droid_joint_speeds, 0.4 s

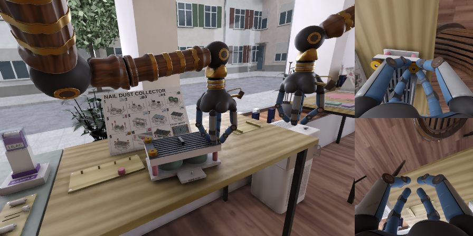R joints 102 94 -128 138 62 -62 23, 314 -477 147, 0 0 -100, 94 33 0, 30, tips 0 -25 178, 25 0 179, 0 25 178, -25 0 179. L joints 7 55 -93 106 55 -96 136, 428 -173 113, 0 0 -100, -79 -62 0, 25, tips 0 22 180, 22 0 179, 0 -22 179, -22 0 180. Torso joints 477. Base. Camera 8 219 378, 83 -47 -31, -51 -86 -6

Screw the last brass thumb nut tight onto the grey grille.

[0.00, 0.00, 0.00, 0.00, 0.00, 0.00, 0.00, 0.84, 0.000, 0.000, 0.000, 0.000, 0.000, 0.000, 0.000, 0.000, 0.000, 0.000, 0.000, 0.000, -0.05, 0.32, -0.24, -0.01, 0.26, 0.28, -1.73, 0.97, 0.000, -0.054, -0.028, -0.057, -0.001, -0.040, 0.002, 0.073, -0.043, 0.066, -0.002, -0.043, 0.000, 0.000, 0.000, 0.000]
